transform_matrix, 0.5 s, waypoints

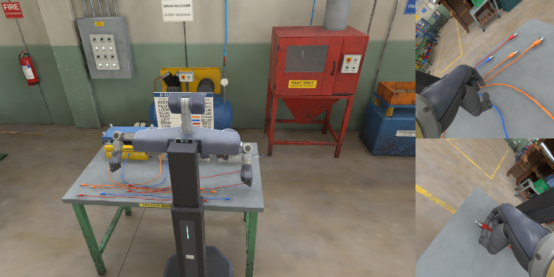R 227 -339 35, 0 -3 -100, -100 -4 0, 0, tips 18 36 105, 18 58 107, 7 44 63, -10 41 57, -22 41 51. L 264 581 78, 0 3 -100, 100 1 0, 9, tips 17 -30 106, 17 -65 108, 6 -43 74, -10 -40 66, -21 -39 59. Base. Camera -1208 -265 1232, 85 11 -51, 11 -99 -3
right matrix: 0.036 -0.999 0.001 0.227 -0.999 -0.036 -0.028 -0.339 0.028 0.000 -1.000 0.035; gripper: 0.000; thumb: 0.018 0.036 0.105; index: 0.018 0.058 0.107; middle: 0.007 0.044 0.063; ring: -0.010 0.041 0.057; little: -0.022 0.041 0.051
left matrix: -0.005 1.000 0.001 0.264 1.000 0.005 0.026 0.581 0.026 0.001 -1.000 0.078; gripper: 0.009; thumb: 0.017 -0.030 0.106; index: 0.017 -0.065 0.108; middle: 0.006 -0.043 0.074; ring: -0.010 -0.040 0.066; little: -0.021 -0.039 0.059
base: 0.000 0.000 0.000

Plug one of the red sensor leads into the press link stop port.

right matrix: 0.380 -0.925 0.010 0.262 -0.924 -0.380 -0.029 -0.294 0.030 0.002 -1.000 0.046; thumb: 0.021 0.052 0.095; index: 0.022 0.042 0.097; middle: 0.007 0.045 0.063; ring: -0.010 0.042 0.056; little: -0.022 0.042 0.050
left matrix: -0.005 1.000 0.001 0.264 1.000 0.005 0.025 0.581 0.025 0.001 -1.000 0.077; index: 0.018 -0.065 0.108; middle: 0.006 -0.043 0.075
